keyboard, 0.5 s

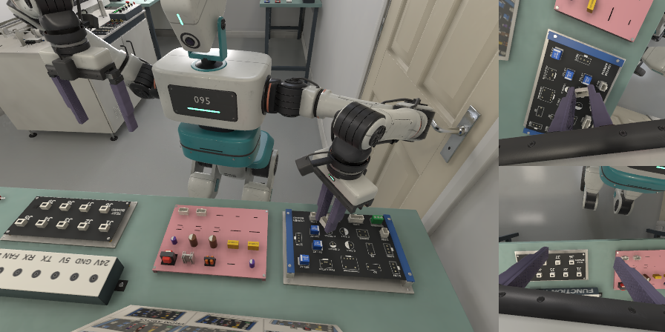R -345 342 524, 0 100 0, 97 0 -25, 128. L 167 496 343, -1 100 0, -41 -1 91, 24. Base. Camera 583, -1 69 73, 100 1 0

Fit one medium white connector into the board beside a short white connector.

L> d116 f8 s33 e25 x8
